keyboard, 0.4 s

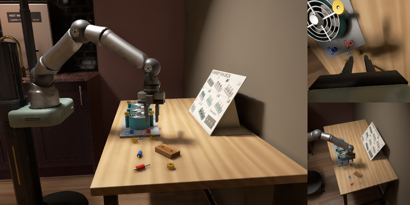R -14 282 890, -1 100 0, 98 1 -22, 33. Camera 374, 0 23 97, 100 2 0

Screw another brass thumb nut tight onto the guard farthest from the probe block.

> d3 f42 s9 q5
